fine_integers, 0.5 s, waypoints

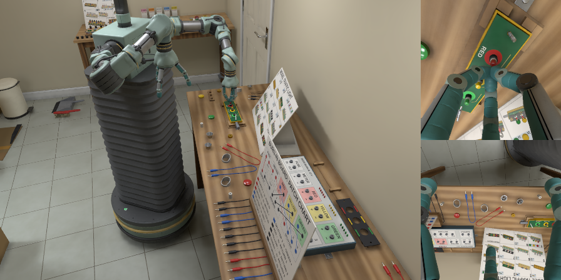R 371 -258 402, 0 0 -100, 0 100 0, 142, tips 0 -82 147, 71 41 147, -71 41 147. L 460 261 75, 1 -1 -100, 1 100 -1, 0, tips 0 7 148, 6 -4 148, -6 -3 146. Base. Camera 1000 -1351 1016, -31 75 -58, 93 36 -4
37076,-25784,40182,2,-31391,-26,14210,0,-8183,14667,7071,4082,14673,-7070,4080,14674,46023,26120,7508,234,31349,-84,0,0,659,14751,570,-357,14804,-562,-315,14607,0,0,0

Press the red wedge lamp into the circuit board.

36984,-25902,40165,4,-31399,-37,14210,0,-8180,14669,7067,4080,14675,-7068,4079,14675,45419,26917,4135,240,31370,-62,0,0,-84,14341,-378,229,14193,76,50,14219,5,1,3
